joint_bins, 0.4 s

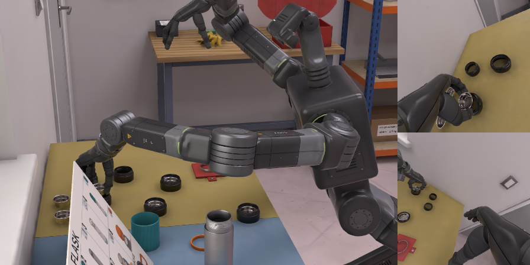R joints 140 34 -63 98 -88 115 -116, 448 -140 345, 0 0 -100, 100 0 0, 96, tips 15 -12 123, 21 106 124, 4 106 125, -13 107 122, -28 104 102. L joints 120 38 -105 75 106 -51 -4, 677 173 52, 0 0 -100, -78 62 0, 35, tips 16 -22 124, 24 -71 125, 6 -71 125, -10 -41 57, -22 -41 52. Torso joints 126. Base. Camera 425 1617 794, 0 -93 -38, -100 1 0

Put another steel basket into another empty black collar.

128 128 128 128 128 128 128 255 128 128 128 128 128 128 128 128 128 128 128 128 128 128 128 127 128 128 128 127 129 128 55 127 138 131 129 123 129 128 123 131 128 128 128 128 128 128 128 128 128 128
